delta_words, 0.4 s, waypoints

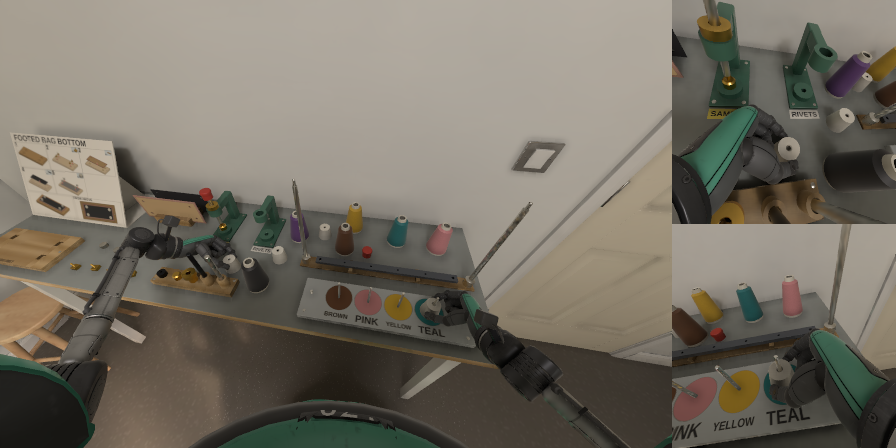R 246 550 256, -58 71 39, 55 -1 84, 21, tips 15 20 124, 15 68 125, 7 45 63, -10 43 56, -22 42 50. L -327 562 407, 70 68 -22, -4 -27 -96, 21, tips 15 -21 124, 16 -69 125, 6 -44 67, -10 -40 60, -21 -40 54. Base. Head 4 44. Camera 596, 0 71 71, 100 0 0

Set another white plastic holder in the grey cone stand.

R right 1 tipaway 0 open 1t500499500i500501500m500500500r500499500l500500500 L right 6 up 35 away 7 cw 1 close 15t501483496i502516496m500500497r500500498l500499497 B500500500
